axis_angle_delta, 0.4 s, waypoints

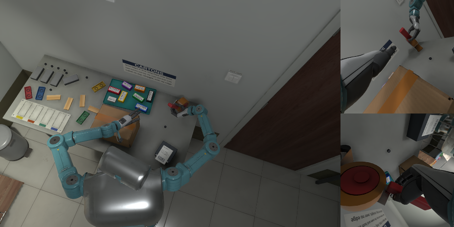R 587 -327 187, 82 45 -36, -58 65 -49, 16, tips 4 29 123, 20 60 125, 4 60 125. L 469 -19 216, 22 -22 -95, -69 66 -31, 30, tips 56 -104 75, 26 -143 97, 5 -154 102. Base. Camera -145 -107 1758, 40 -11 -91, -8 -99 8

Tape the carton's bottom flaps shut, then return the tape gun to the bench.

right position: -1.3 1.9 -2.1; rotation: -0.68 0.19 0.71 18.4; gripper: 0.0; thumb: 1.1 2.7 -0.9; index: 0.1 -1.5 -0.6; middle: 0.0 -0.8 -0.3
left position: 0.1 -0.1 0.0; rotation: 0.18 -0.68 0.71 0.4; gripper: 2.8; thumb: 0.0 -0.1 0.0; index: 0.0 0.1 0.1; middle: 0.0 0.0 0.0
base: 0.0 0.0 0.0
